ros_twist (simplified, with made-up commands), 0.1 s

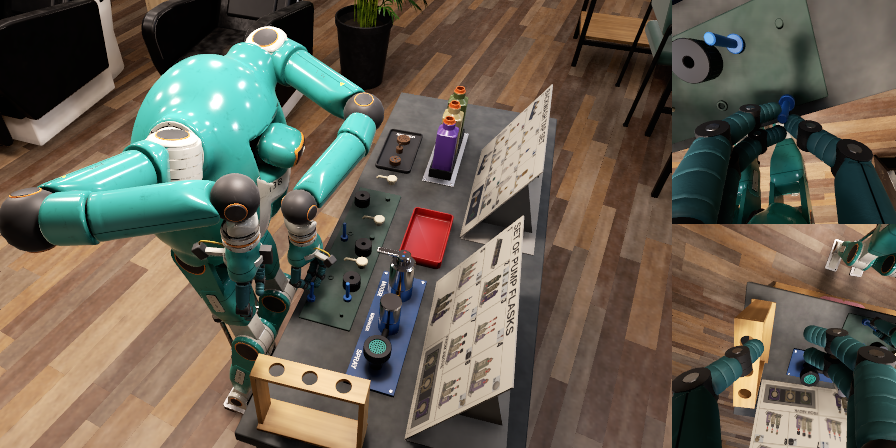R 269 -434 1092, 0 0 -100, -26 97 0, 36, tips 0 -27 145, 12 26 147, -12 26 147. L 280 -185 870, 5 3 -100, -38 -93 -5, 0, tips 0 9 145, 12 -11 147, -12 -5 145. Base. Camera 605 -985 1866, -23 69 -69, 95 31 0

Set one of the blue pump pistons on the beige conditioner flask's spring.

right_twist: {linear: {x: 0.000, y: 0.000, z: 0.000}, angular: {x: 0.00, y: 0.00, z: 0.00}}
right_gripper: {position: 0.036}
right_thumb: {thumb_x: 0.000, thumb_y: 0.000, thumb_z: 0.000}
right_index: {index_x: 0.000, index_y: 0.000, index_z: 0.000}
right_middle: {middle_x: 0.000, middle_y: 0.000, middle_z: 0.000}
left_twist: {linear: {x: 0.019, y: 0.070, z: 0.073}, angular: {x: 0.00, y: 0.00, z: 0.00}}
left_gripper: {position: 0.000}
left_thumb: {thumb_x: 0.000, thumb_y: 0.000, thumb_z: 0.000}
left_index: {index_x: 0.000, index_y: 0.000, index_z: 0.000}
left_middle: {middle_x: 0.000, middle_y: 0.000, middle_z: 0.000}
cmd_vel: {linear: {x: 0.000, y: 0.000}, angular: {z: 0.00}}
